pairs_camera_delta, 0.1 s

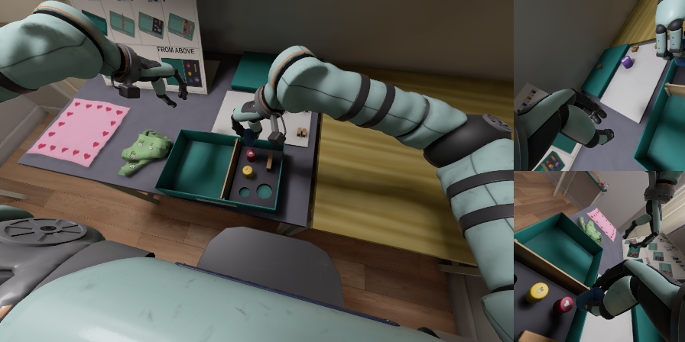R -23 -94 441, 5 39 92, -91 -36 20, 20, tips 13 22 104, 17 54 105, 3 55 105. L -203 -185 439, 4 41 91, -55 77 -32, 20, tips 13 -23 104, 18 -55 105, 4 -55 105. Base. Head 13 54. Camera 490, -5 -40 -91

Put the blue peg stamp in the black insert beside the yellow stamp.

R: position x=-9 y=+50 z=-20 rotation rx=-1.3 ry=-2.4 rz=-5.5 grip=-15 thumb thumb_x=+2 thumb_y=+23 thumb_z=-8 index index_x=+0 index_y=-14 index_z=-5 middle middle_x=+1 middle_y=-9 middle_z=-4 | L: position x=+0 y=+0 z=+0 grip=-1 thumb thumb_x=+0 thumb_y=+1 thumb_z=+1 index index_x=+0 index_y=+0 index_z=+0 middle middle_x=+0 middle_y=+0 middle_z=+0 | base forward=+0 left=+0 turn_left=+0.0
